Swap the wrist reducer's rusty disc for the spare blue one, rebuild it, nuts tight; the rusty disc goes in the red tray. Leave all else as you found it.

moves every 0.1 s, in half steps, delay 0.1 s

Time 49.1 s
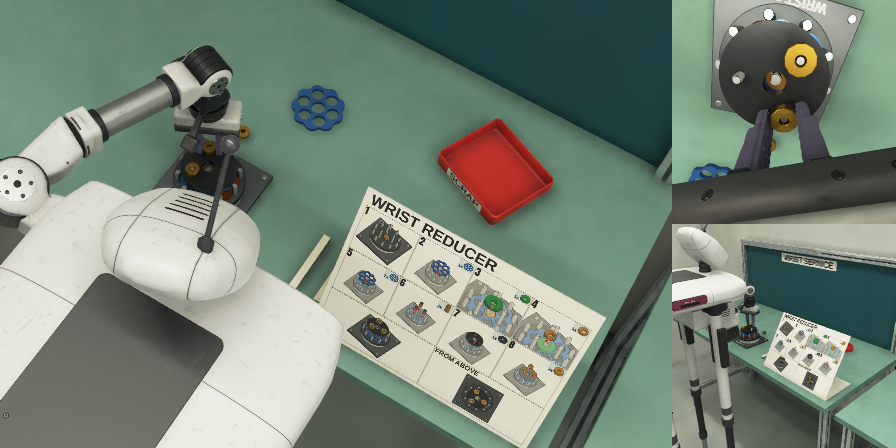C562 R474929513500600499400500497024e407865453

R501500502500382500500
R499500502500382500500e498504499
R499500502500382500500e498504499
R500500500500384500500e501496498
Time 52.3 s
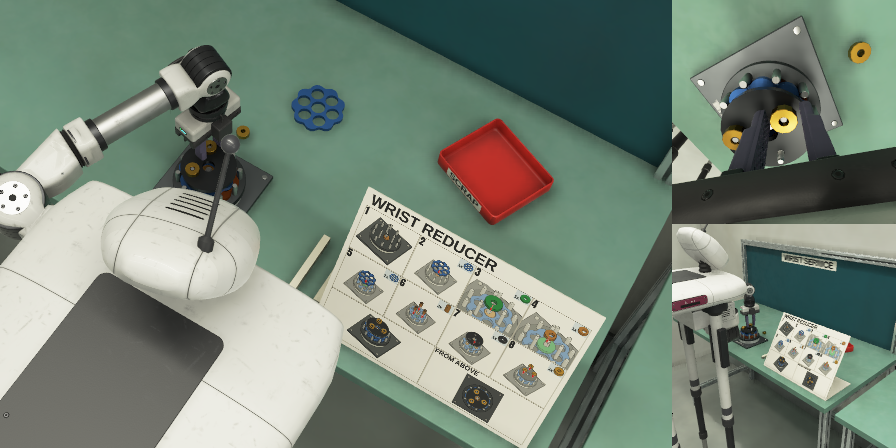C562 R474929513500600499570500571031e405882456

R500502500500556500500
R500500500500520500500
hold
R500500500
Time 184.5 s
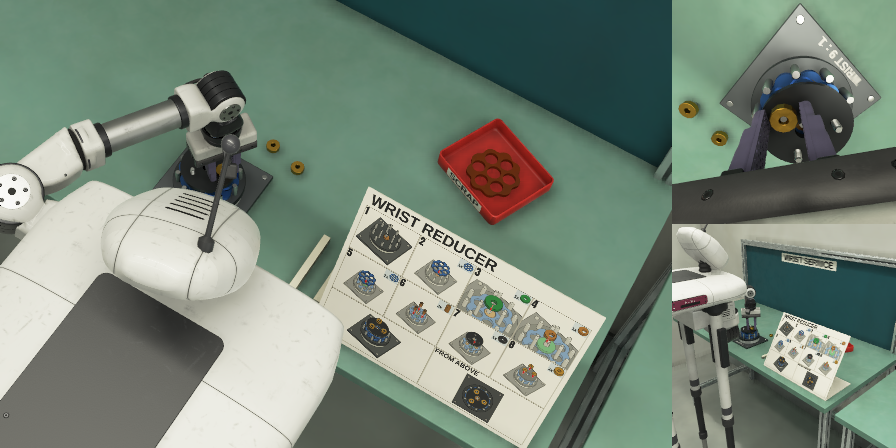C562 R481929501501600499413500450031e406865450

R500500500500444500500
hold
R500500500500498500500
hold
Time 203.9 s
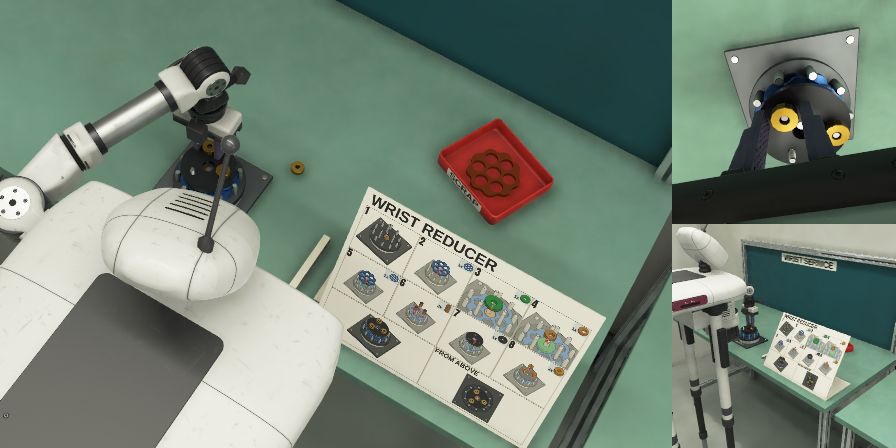C562 R474929513500600499589500454031e404887457

R500500500500424500500
R500500500500398500500
R500498500500386500500
R499498502500382500500
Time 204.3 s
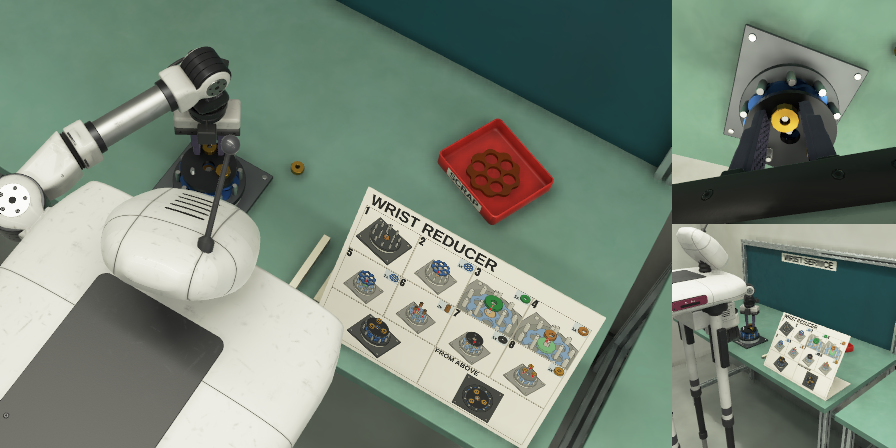C562 R474929513500600499599500512031e404884456

R500500500500382500500
R502500501500382500500
R502500501500382500500
R500500500501382498500e503462488
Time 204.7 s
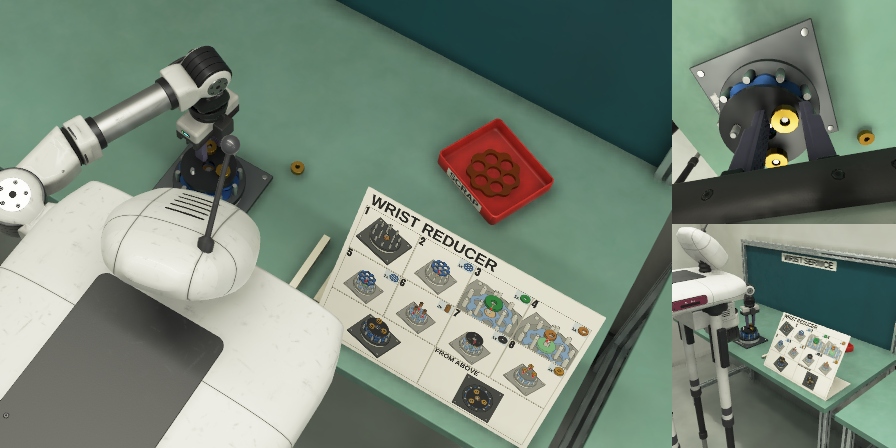C562 R474929513500600499553501585031e405878455

R500500500500382500500
R500498500500382500500
R500500500500382500500
R500500500500382500500
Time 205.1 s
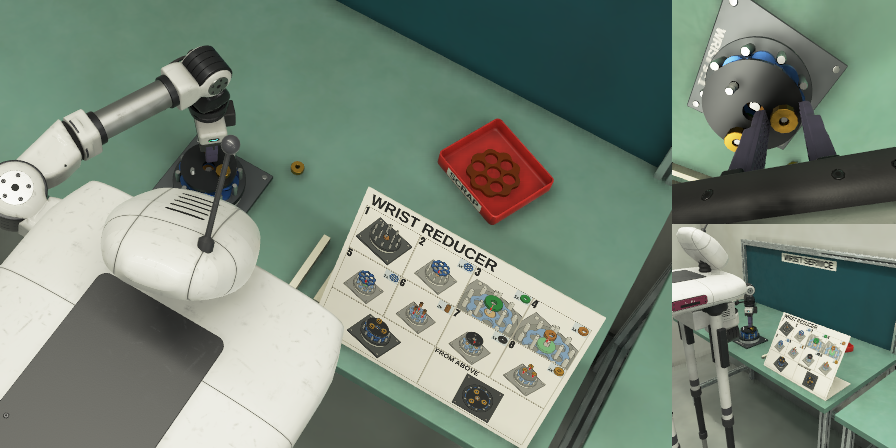C562 R474929513500600499468501595031e406869453

R500500500500382500500e504482495
R500498500500382500500e499498498
R500500500500382500500e501496498
R500500500500382500500e498504499
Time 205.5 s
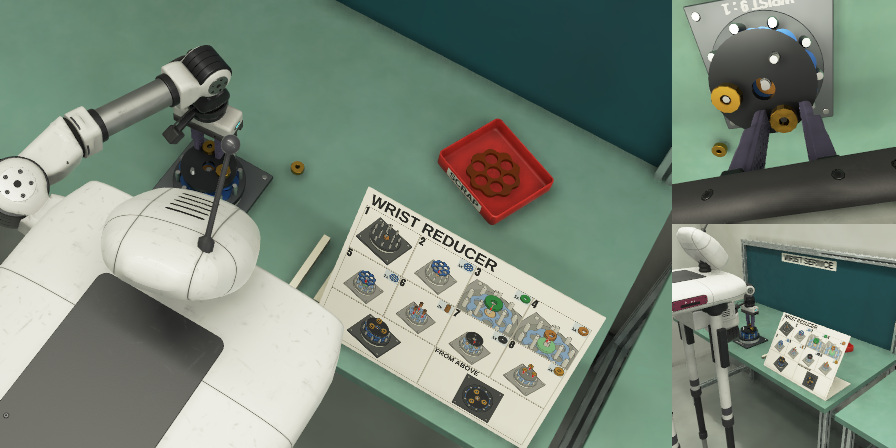C562 R474929513500600499406501535031e407865452

R500500500500382500500
R500500500500382500500e498504499
R500500500500384500500e500502500
R502500501500392500500e499506502
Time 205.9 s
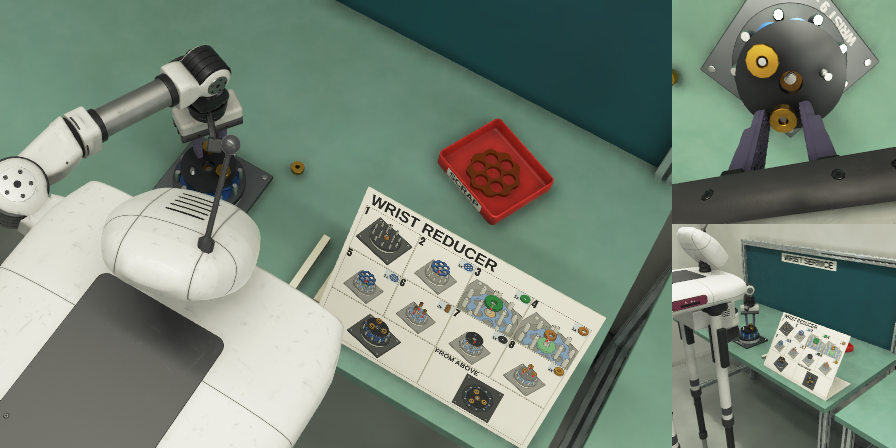C562 R474929513501600499414500449031e407865452

R500498500499406502469e499508504
R500500500500444500500
R500500500500480500500
R500500500
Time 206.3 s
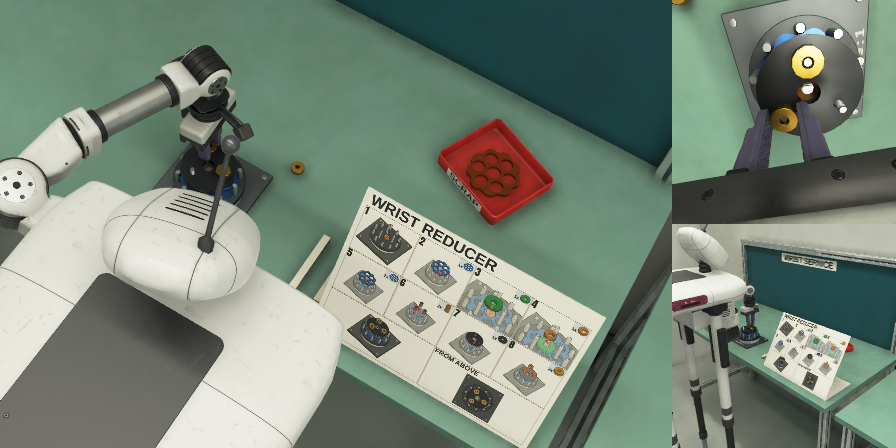C562 R474929513501600499453500412025e407866452

hold
hold
R500500500500540500500
R500500500500582500500
R500500500500604500500
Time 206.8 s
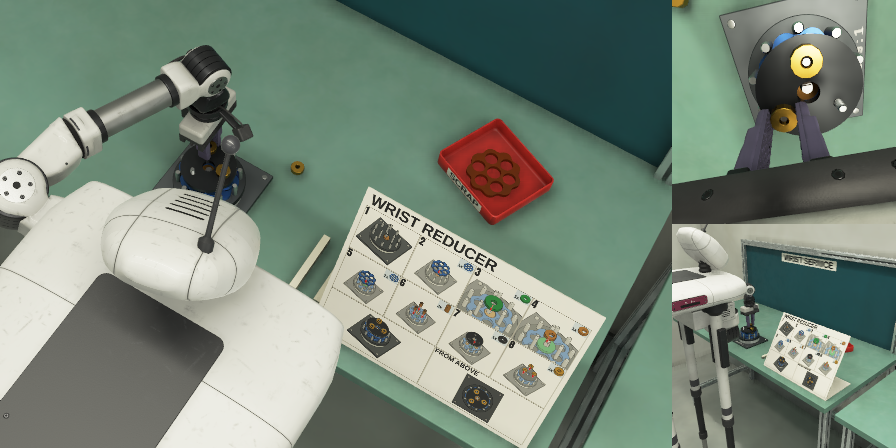C562 R474929513500600499444500417024e407867452

R500500500500612500500
R500500500500618500500
R500500500500618500500
R500500500500618500500e495538509
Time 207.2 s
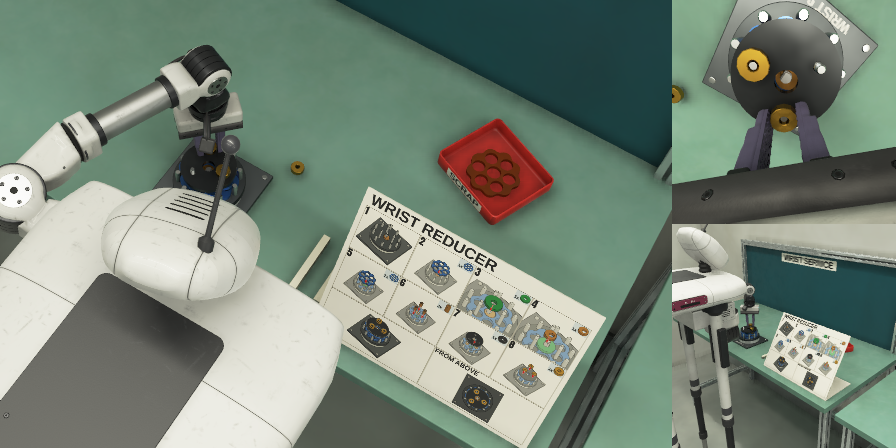C562 R474929513500600499401500485024e405874454

R500500500500618500500
R500500500501618498500
R500500500501618498500
R500500500500618500500
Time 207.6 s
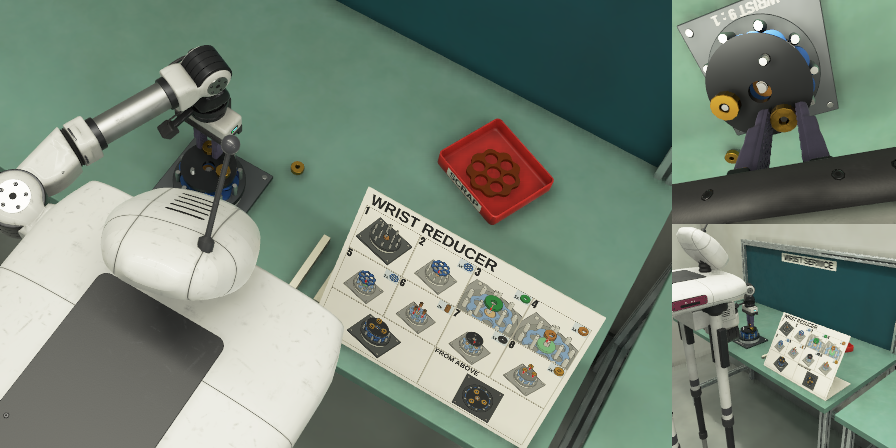C562 R474929513500600499426501567024e405881456

R500500500500618500500e500498500
R500500500501618498500e499490496
R500500500500618500500
R500500500500620500500e500500500
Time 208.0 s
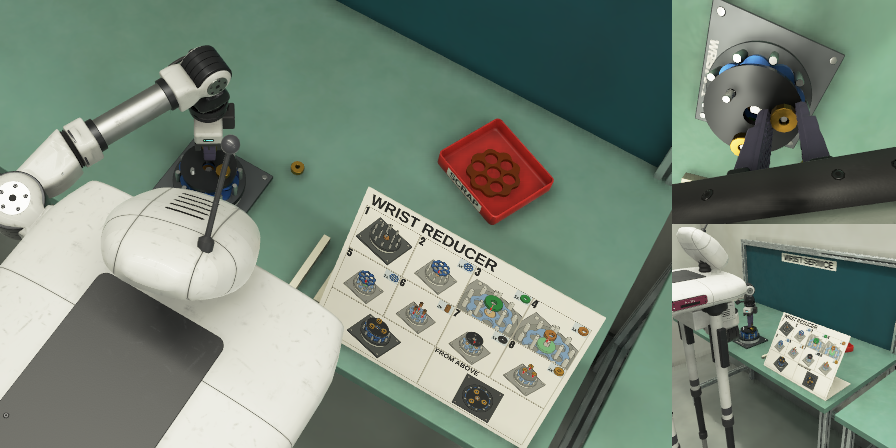C562 R474929513500600499506501600024e405882456

R500500500500620500500e497492495
R500500500500618500500
R500500500500618500500e499510502
R500500500500618500500e497492495
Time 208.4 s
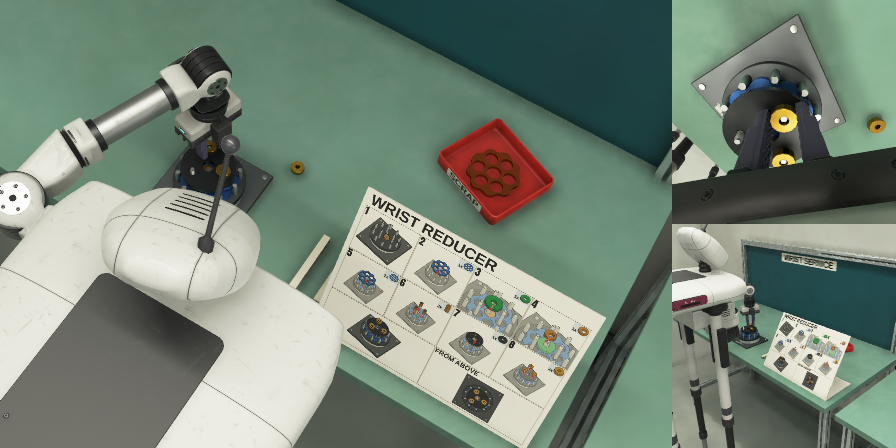C562 R474929513500600499581501558024e405883457

R500500500500616500500
R500500500500608500500
R500500500500594500510
R500500500500556500507
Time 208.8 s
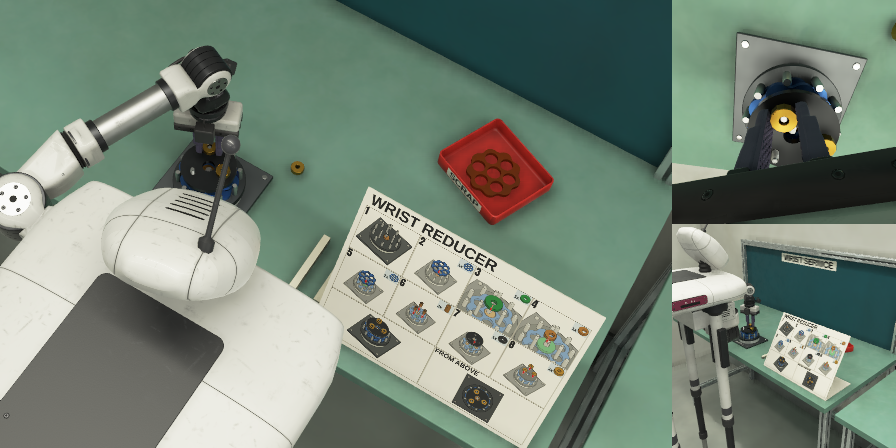C562 R474929513500600499597500477024e405884457

R500500500500520500500
hold
R500500500500494500500
R500500500500460500500
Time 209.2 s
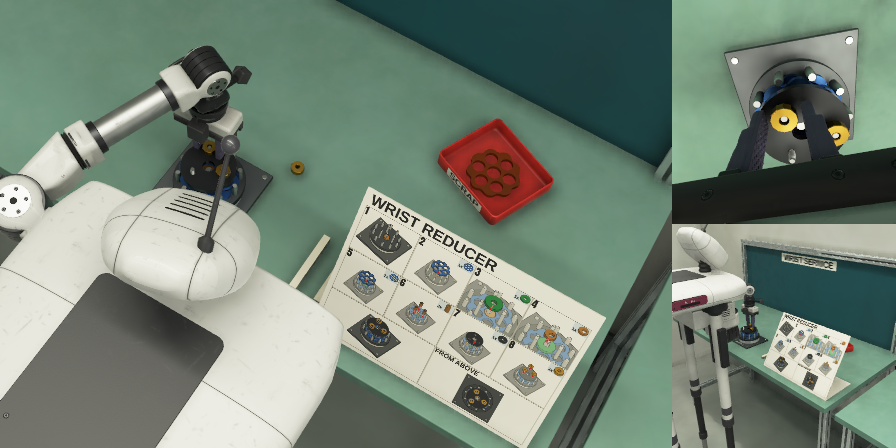C562 R474929513500600499588500453031e405886457

R500500500500422500500
R500500500500398500500e498472491
R500500500500388500500
R500500500500384500500
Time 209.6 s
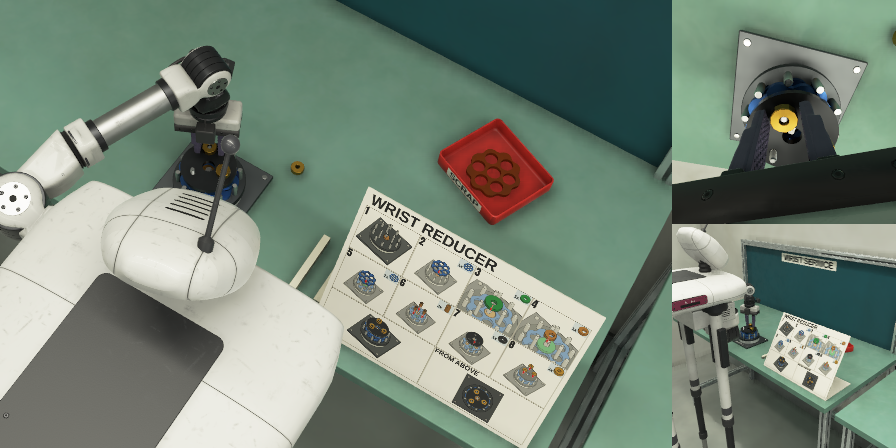C562 R474929513500600499600500501031e405882456

R500500500501382498500
R500500500501380498500
R500500500500382500500
R500500500500382500500
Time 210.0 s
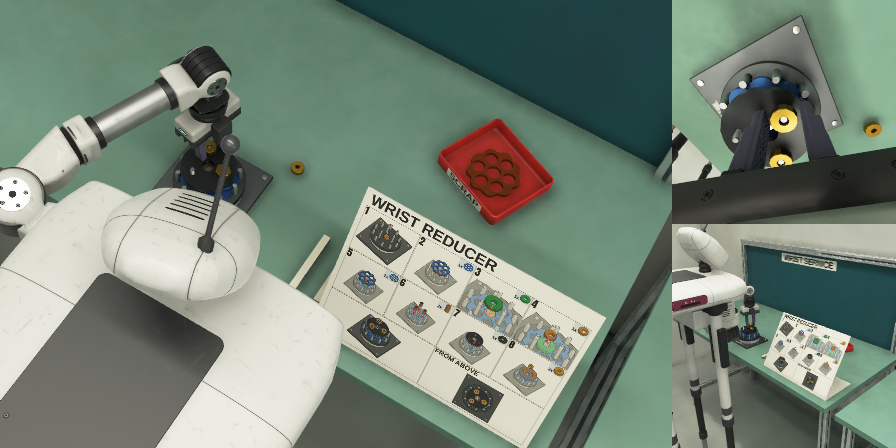C562 R474929513500600499562500578031e405876455

R500500500500382500500
R500500500498382499500
R500500500500382500500e509456490
R500500500500382500500e504480495
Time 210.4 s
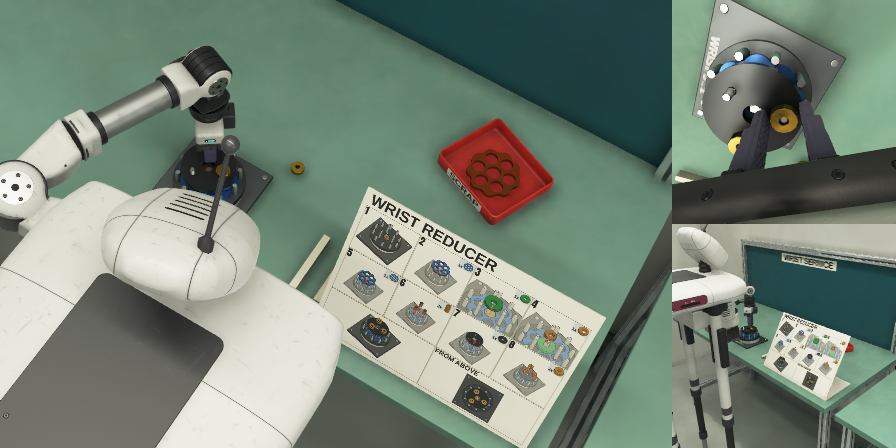C562 R474929513500600499479501598031e406869453

R500498500500382500500e501496498
R500500500500382500500e499502498
R500500500500382500500e500502500
R500500500500382500500e501496498
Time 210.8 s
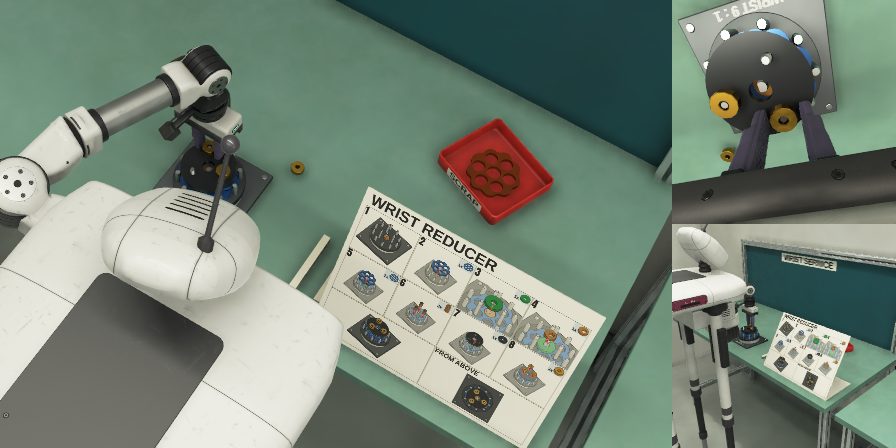C562 R474929513500600499411501545031e407865452

R500500500500382500500e499504502
R500500500500382500500
R500500500500384500500e501496498
R500500500500390500500e499506502
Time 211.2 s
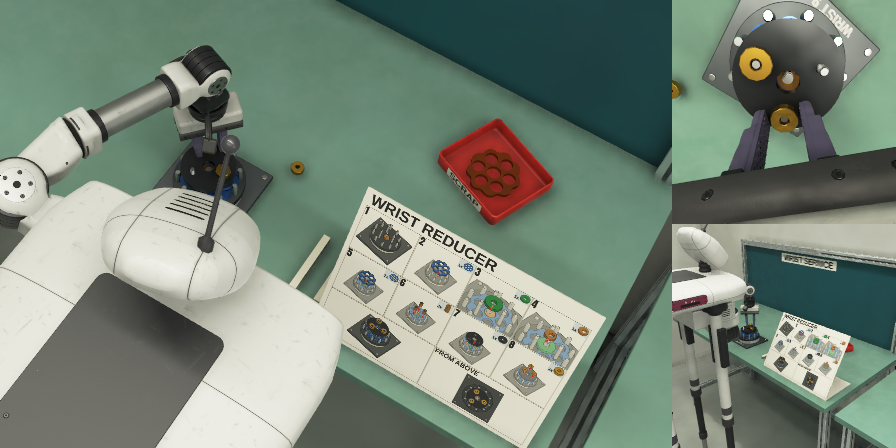C562 R474929513501600499405500470031e407865452

R500500500500406500469
R500500500500444500500
hold
R500500500
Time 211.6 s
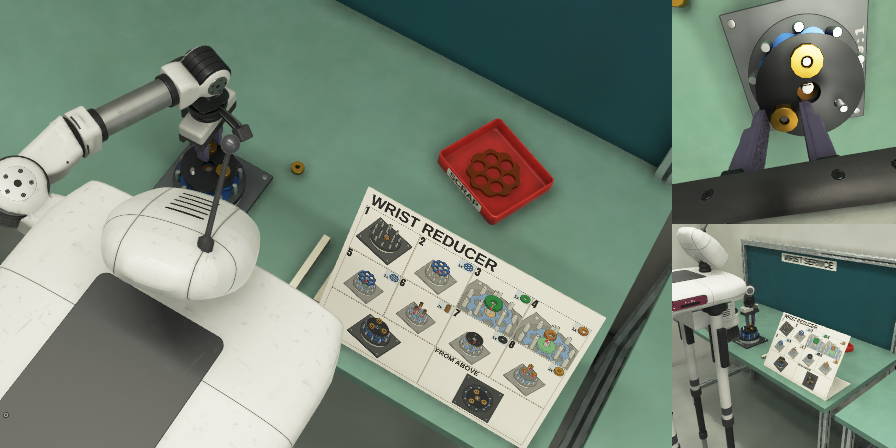C562 R474929513501600499452500412031e407864452

hold
hold
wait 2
R500500500500538500500
R500500500500580500500
